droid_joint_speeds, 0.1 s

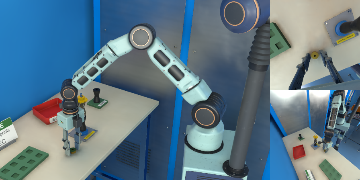R joints 17 45 21 94 -21 45 -135, 563 -9 874, 0 1 -100, -51 -86 -1, 42. Torso joints 370. Base. Camera 133 1187 1865, 13 -86 -49, -99 -17 4

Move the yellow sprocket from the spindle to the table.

[-0.01, -0.21, 0.02, 0.04, 0.03, 0.13, 0.06, 0.70, 0.000, 0.000, 0.000, 0.00]
